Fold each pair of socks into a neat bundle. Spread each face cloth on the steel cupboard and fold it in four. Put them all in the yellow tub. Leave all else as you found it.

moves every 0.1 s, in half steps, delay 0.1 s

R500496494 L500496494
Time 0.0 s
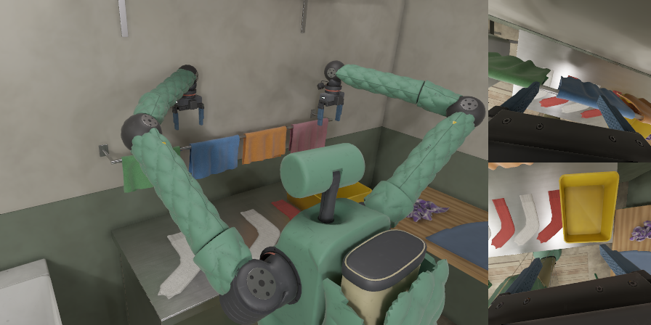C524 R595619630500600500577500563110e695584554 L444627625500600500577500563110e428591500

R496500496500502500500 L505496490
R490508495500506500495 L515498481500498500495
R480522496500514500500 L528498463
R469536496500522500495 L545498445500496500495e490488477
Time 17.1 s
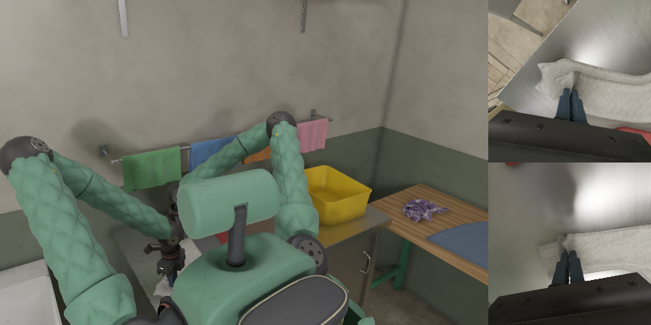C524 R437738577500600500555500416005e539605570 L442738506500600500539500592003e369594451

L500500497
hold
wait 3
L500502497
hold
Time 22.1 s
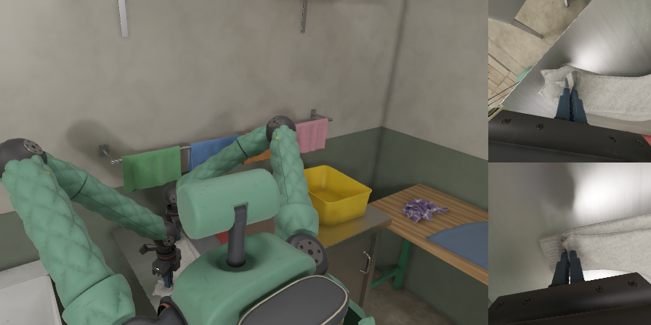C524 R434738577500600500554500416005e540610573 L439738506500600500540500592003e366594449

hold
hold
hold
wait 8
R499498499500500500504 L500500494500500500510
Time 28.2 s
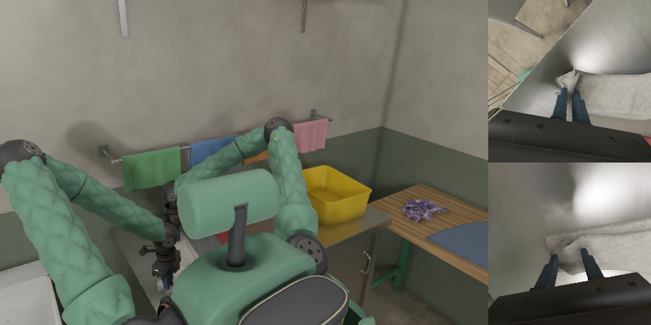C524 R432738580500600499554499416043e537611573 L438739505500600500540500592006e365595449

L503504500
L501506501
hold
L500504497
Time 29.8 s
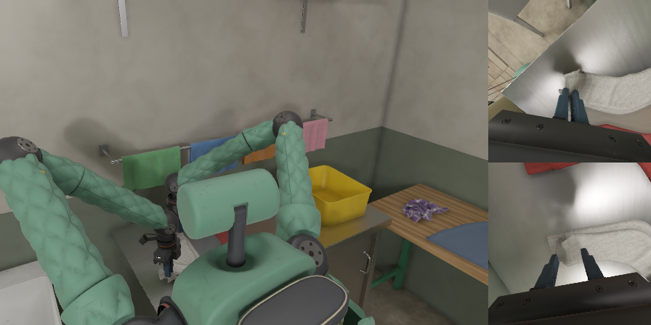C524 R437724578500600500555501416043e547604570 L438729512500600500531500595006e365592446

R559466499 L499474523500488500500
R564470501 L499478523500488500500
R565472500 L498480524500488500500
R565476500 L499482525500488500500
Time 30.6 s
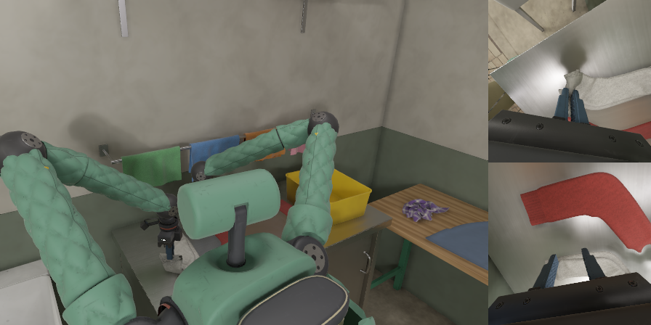C524 R464712580499600500555501416046e579604565 L438720524500600500511500599006e369589446

R568486500 L497490541500480500500
R568486497 L497490544500480500500
R570488496 L498492551501478501500e524530549
R567490493 L498494557503476500500e528530553
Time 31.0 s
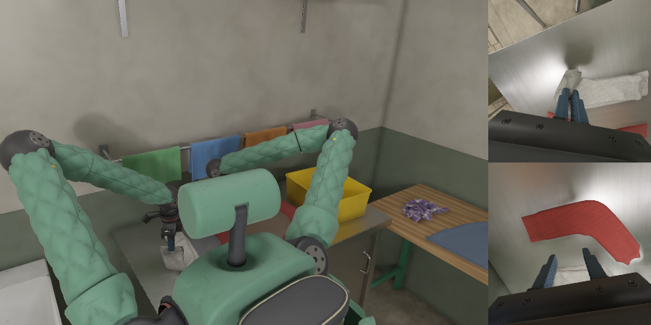C524 R480709580499600501555501416049e601610559 L437717535500600500495500600006e373590451

R560494491 L498500562501474499500e529536558
R550498489 L496504566500472500500
R543500488 L497512565500474500500
R536498489499500499504 L497518565503474500500
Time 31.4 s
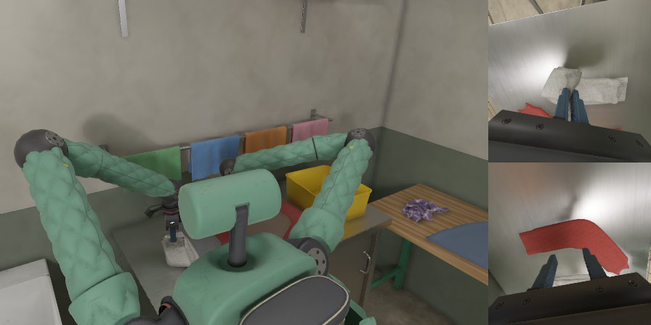C524 R492709579499600501555501416049e614618555 L437718549500600499476500597006e378593459

R530498486 L498524562503474500500
R526498484500500500500 L496526561501474501500
R519500482 L496532555501476501500e536562568
R514502479 L497540552501480501500e534566566
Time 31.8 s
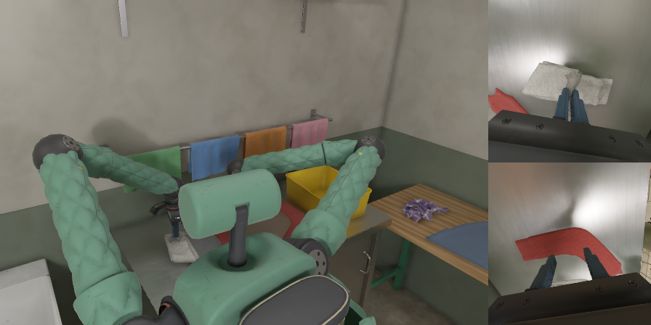C524 R498708578499600501555501416053e620622553 L436722562500600500460500592006e382597466

R509502481 L497546544501484499500e526574563
R508502485 L497546535501488499500e523572558
R506502486 L496538522503492500500e518566549
R505502490 L501524513501494501500e515556540
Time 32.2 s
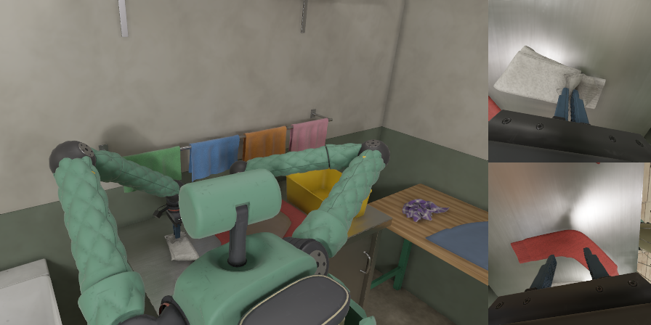C524 R500709575500600501555501416053e623625552 L435732572500600500449500586006e386605474

R502500493 L499510501e510546532
L499502499e507540526
Le508536523
hold
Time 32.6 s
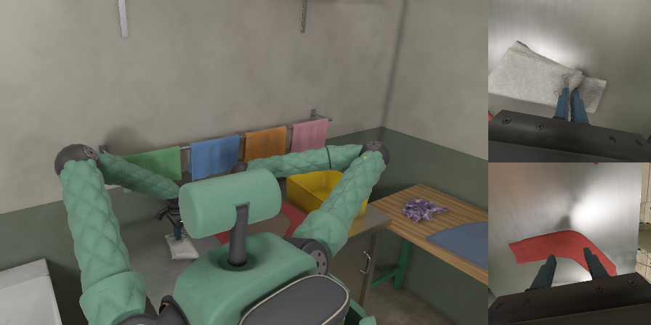C524 R501710574500600501555501416053e623625552 L435735574500600500446500584006e388608476

L499500499500500500504
L497500503503500500500
L495498507506500503514
L494496508506500503500
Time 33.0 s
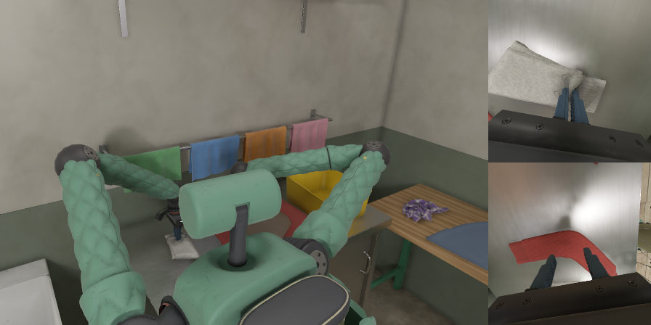C524 R501710574500600501555501416053e623625552 L435735575499600501447499585019e388607476

L495496507506502503510
L494496508506502503500
L495496510507500505500
L494498511510500505500
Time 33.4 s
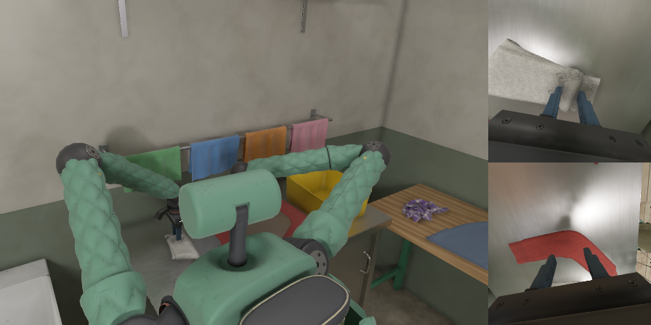C524 R501710574500600501555501416053e623625552 L434734577497600504447495585030e389607476

L492498512511500506504
L489496515511500506500
L489496515511500506500
L489496515511500506500e527522527
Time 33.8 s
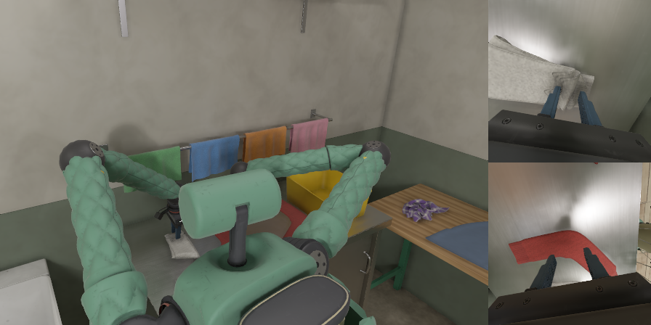C524 R501710574500600501555501416053e623625552 L432734581493599512448486584034e392604477

L490494512510500507500e527520527
L490480504507504507500
R497498494 L488464490505508506506
R492498491499502499500 L480446475504512504500
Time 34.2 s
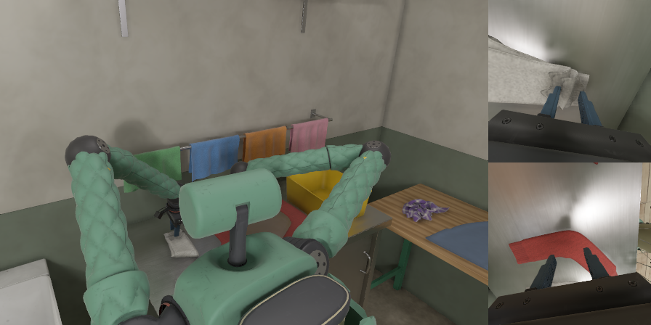C524 R501710574500600501555501416053e623625552 L430733583489598517449479584034e395601477

R489496488 L472434461501518504500e471490478
R485496487 L464434449497522503500e457494469
R482498487 L461442440493524501500e445504467
R478500485 L457454436492522500500e440512468
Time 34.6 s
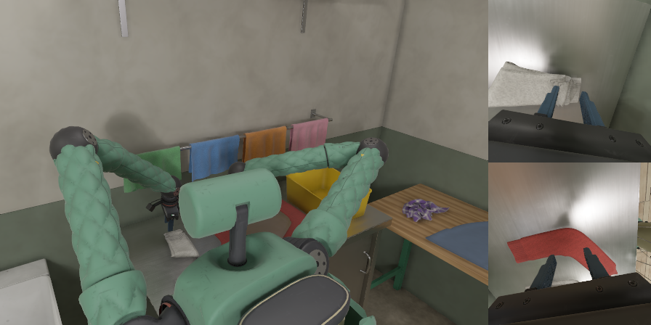C524 R499710572500600500554500416053e620622553 L425720576488597520461477589040e389591466

R477502484 L453460432492520500500
R475504482 L458466428492520500500
R471502480 L459468423492522500500
R466502477 L459472421492522500500e448514464
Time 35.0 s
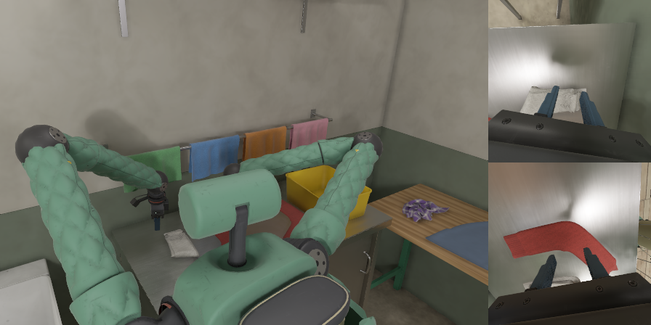C524 R493710569500600500554500416053e612616555 L415710560491598515478483596040e373586448

R464504476e444484528 L461478419489522500500e455514466
R459506473 L465480415490524498500e450520464
R452510471 L471484415490524498500e449524463
R443514468 L471484413490524495500e449524460
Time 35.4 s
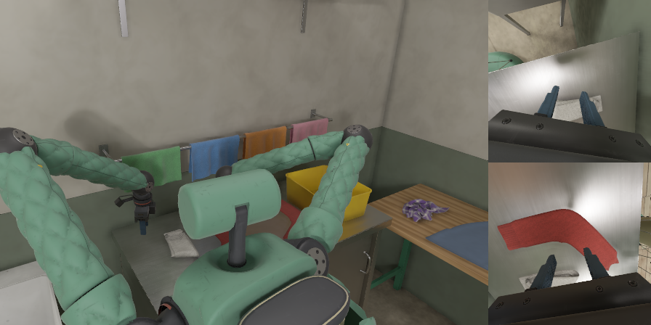C524 R486711565500600500554500416053e605612558 L408706545494599511492489599040e365585437

R439516464 L474486413490524495500
R434520461 L477486413490524495500
R428524458 L482490413489526497500
R427528459e387496534 L486494423490524498500
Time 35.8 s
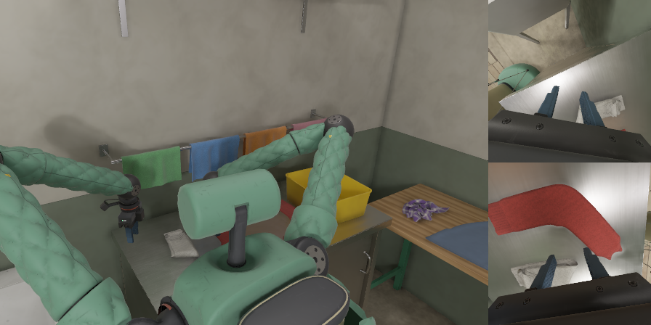C524 R474715558501600500554500416053e587604562 L403703527498600505510495599040e354586421

R429532459e391504533 L491498435493522498500
R434538461e394512530 L498500448497518500500
R438540462 L499500457500516500500
R449536468 L500498467500512500500e493516510
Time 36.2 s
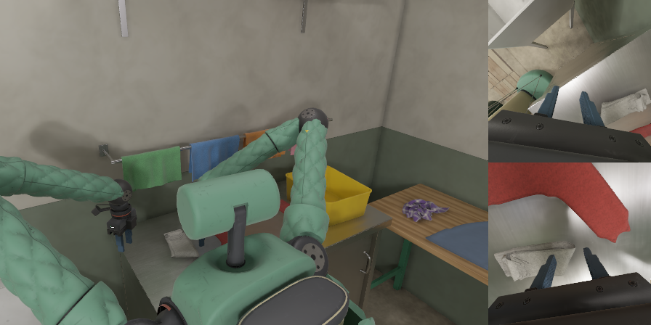C524 R457724549501600500554500416053e559600567 L401703512500600501528499596040e348588409

R461526476 L501498477499508499500e498512518
R481512485 Le500512527
hold
R500498497
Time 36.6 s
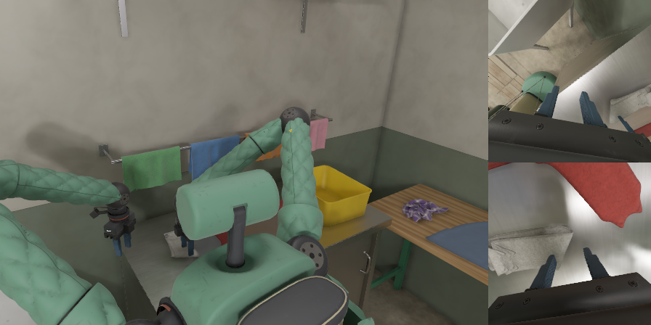C524 R450728545501600500554500416053e551600568 L401703509500600500533500595040e347587407

hold
R499500499500500500496
R494504503500502500500
R491510511500504500488
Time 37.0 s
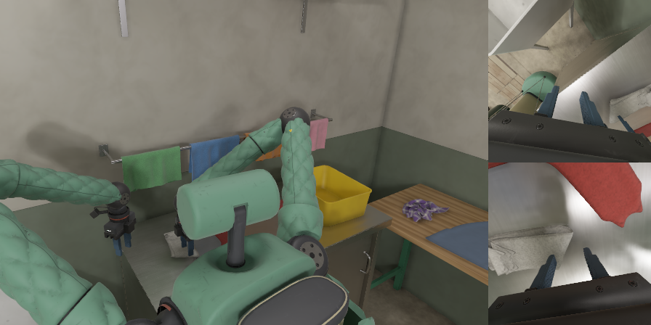C524 R450728545500600500554500416053e551600568 L401702509500600500532500595040e347587407

R488520517500508500500
R488528517500510500500
R491528511
R496524504501502501500
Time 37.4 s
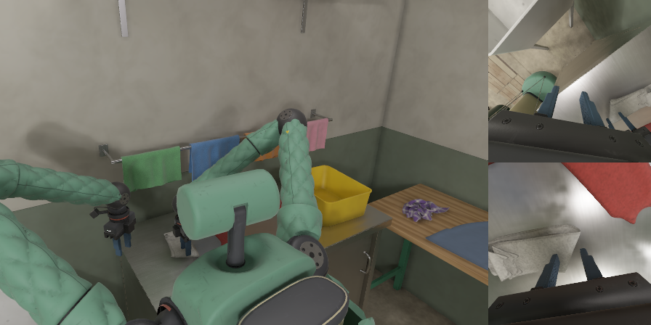C524 R448733549500600499549499413041e547603569 L401702509500600500532500595040e347587407

R499512499
R500504497
hold
hold
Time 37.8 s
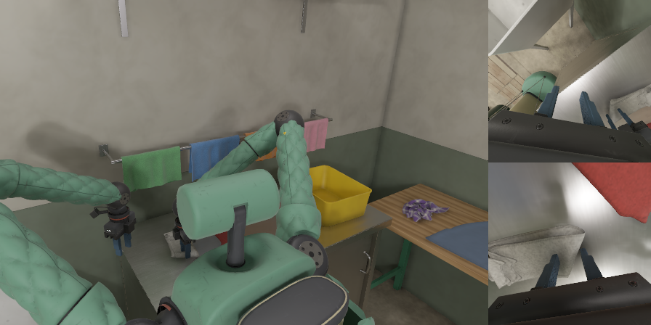C524 R447736550500600500549500413041e546604570 L401702509500600500532500595040e347587407

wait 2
R499504496
R499508496
R500508497
R500506497
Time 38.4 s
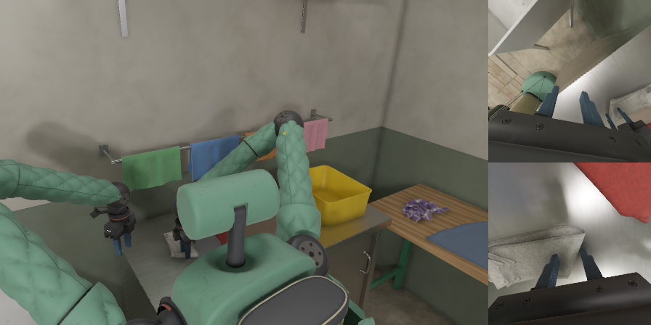C524 R447737550500600500549500413041e546604570 L401702509500600500532500595040e347587407

R500506497
hold
hold
hold
R500504497
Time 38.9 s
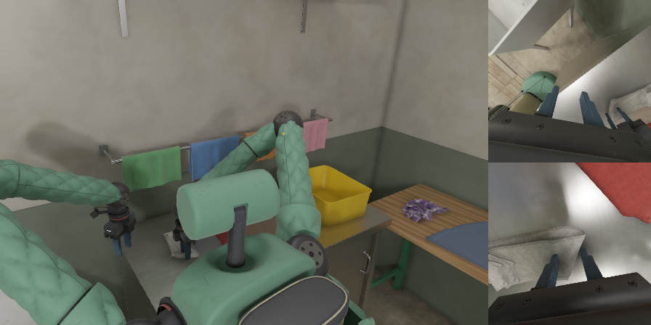C524 R447738550499600500549501413040e546604570 L401702509500600500532500595040e347587408

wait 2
R500506497499500499494
hold
R499504499500500500490
R499504499
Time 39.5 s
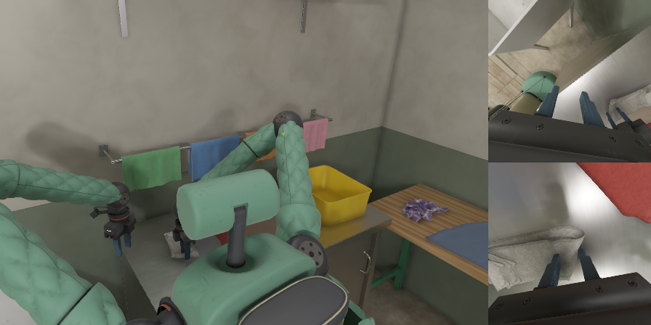C524 R447738550499600500549501413029e545604570 L401702509500600500532500595040e347587408

R499504499499500499495
hold
R499506499500500500495
hold
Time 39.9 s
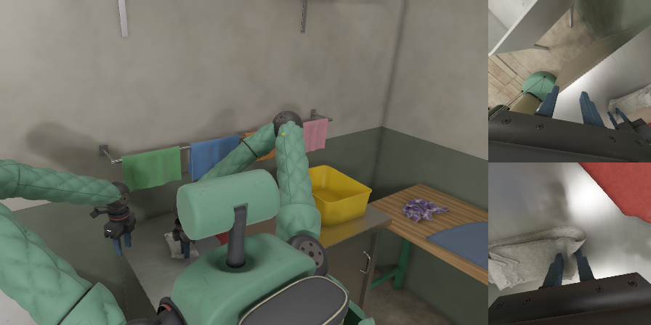C524 R447738550499600500549500413020e545604570 L401702509500600500532500595040e347587408

R499504499499500499494
R499504501
R497506500500500500495
R499504499
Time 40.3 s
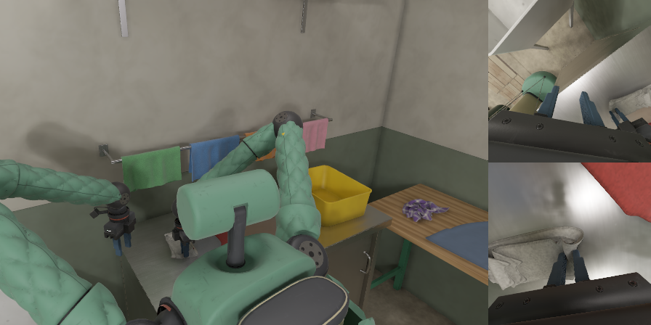C524 R446738551500600500549500413011e545605570 L401702509500600500532500595040e347587408

R499504499500500500497
hold
R497506500
R499504501
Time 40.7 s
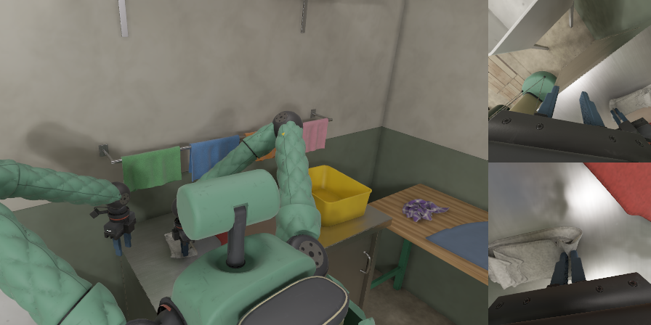C524 R446738551499600500549500413007e545605570 L401702509500600500532500595040e347587408

hold
hold
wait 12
R499494499
R497488500501500499500
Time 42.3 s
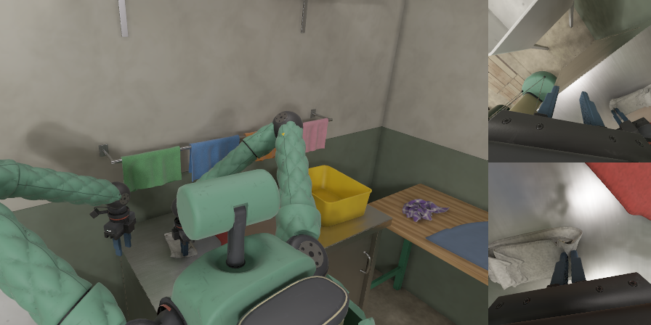C524 R446738552499600500549500413007e545605570 L401702509500600500532500595040e347587408

R496474504
R493460507
R489450515500498500500
R486452521501498499500
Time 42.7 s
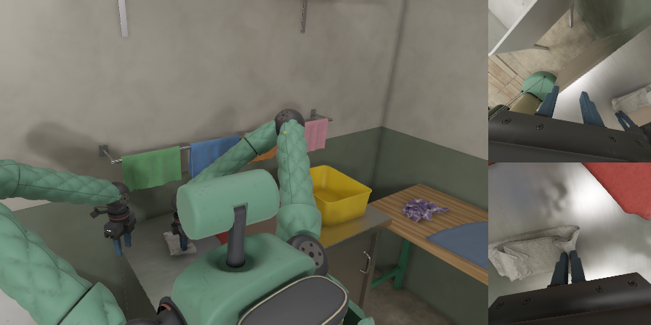C524 R445731554500600500549500413007e547602569 L401702509500600500532500595040e347587407

R483458529503498500500
R482462533
R479468539503498503500
R477476540504498502500e488524514
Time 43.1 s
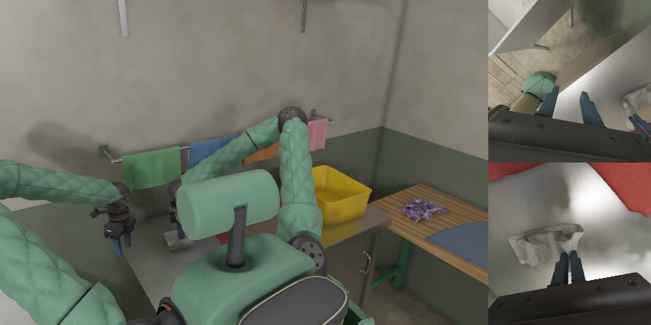C524 R441722562499600502551502414007e549599567 L401702509500600500532500595040e347587407

R476484544504498502500
R474494546504500502500
R476504544504500502500
R476512544504500502500
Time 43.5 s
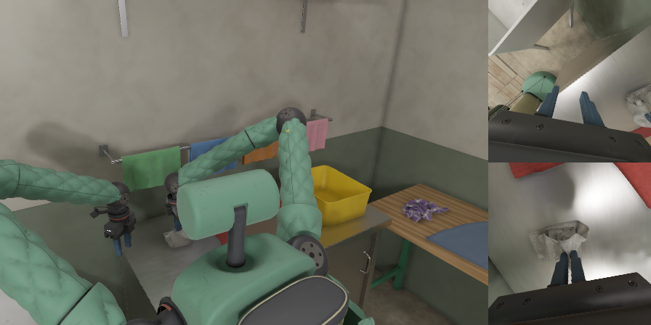C524 R435721572498600504551504414007e547601568 L401702509500600500532500595040e347587407

R479520542503500503500
R480526540503500503500
R483530535
R486534526503500500500
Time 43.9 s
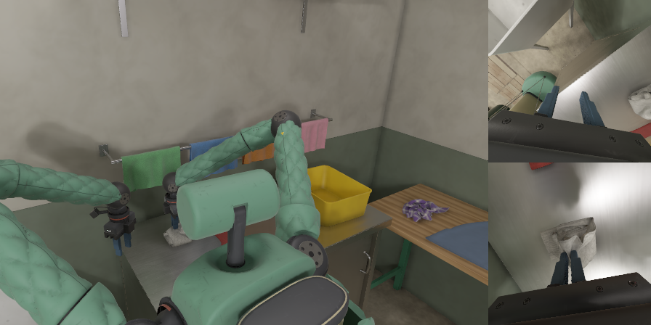C524 R431725580497600505551506414007e544604570 L401702509500600500532500595040e347587407

R492528515
R497520506
R500508500
hold
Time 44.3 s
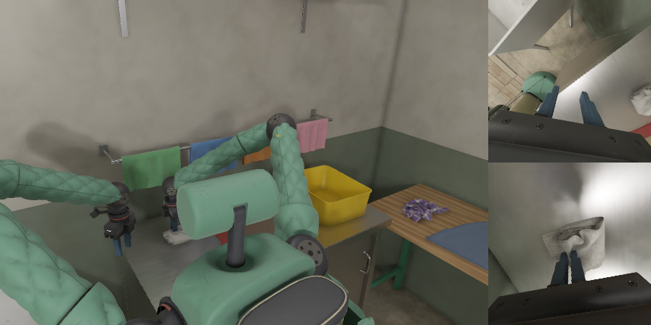C524 R430731584497600506551507414007e540607571 L401702509500600500532500595040e347587407

hold
R499500499501500501503
R496502501501500501511
R496502501501500501500e489532515
R497502500501500501516
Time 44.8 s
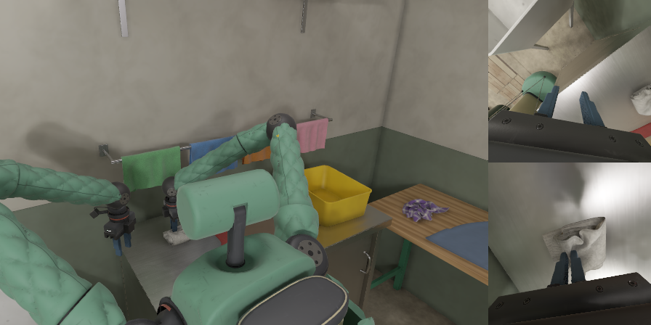C524 R430731584496600507551508414011e540607572 L401702509500600500532500595040e347587407

R499502501503500503500
R499502501503498503509
R497500500
R497500500503500500504
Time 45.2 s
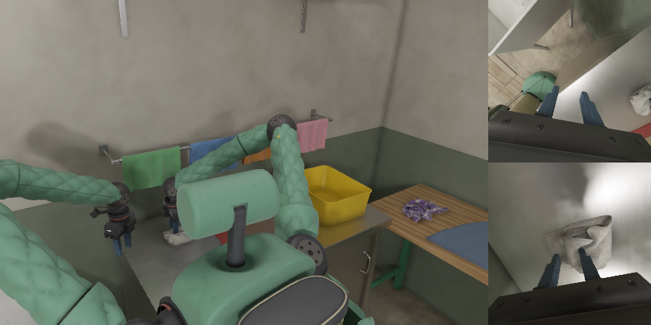C524 R429732585494600508552510415036e540608572 L401702509500600500532500595040e347587407

R500488497503496500500
R502474493503490500508
R505460490503480500500
R505456487504474499507
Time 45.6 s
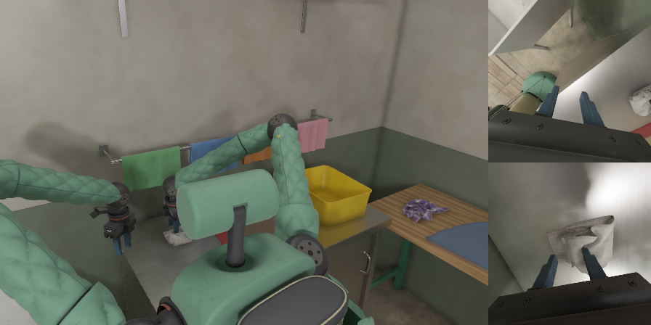C524 R429728585494599509556511418048e543606571 L401702509501600500532500595040e347587407

R505466487503468497500
R505480487502466496508
R505488490499466496500
R505490490499466496507
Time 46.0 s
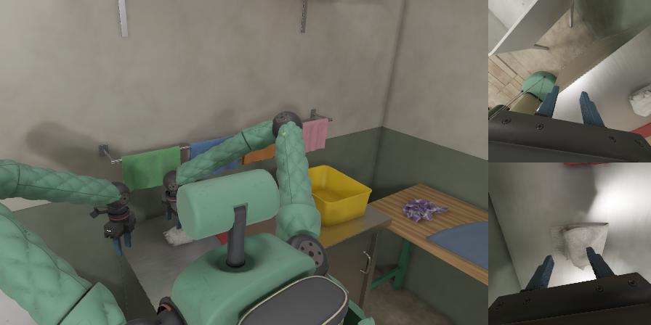C524 R430723583493599510572511431063e545605571 L401702509500600500532500595040e347587407

R506492489500466497500
R506490489502464496507
R506492489500464494500e495532515
R505492490500464494508e497534517
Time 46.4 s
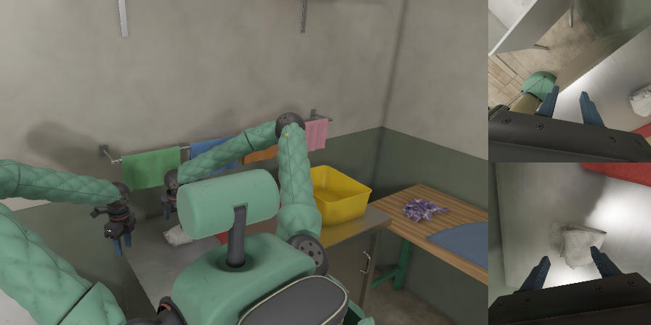C524 R432721582494600508589509455077e549607571 L401702509500600500532500595040e347587407

R505496493500466497500
R502496493500466497506
R502498493499466496500
R502498493500464494504
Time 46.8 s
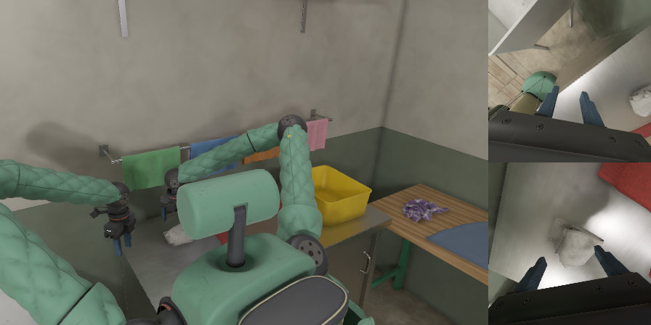C524 R433720581495600507597507476091e550609572 L401702509500600500532500595040e347587407

R503500494500466497500
R502498493499466499503
R500498494497466497500
R500498494499464496503
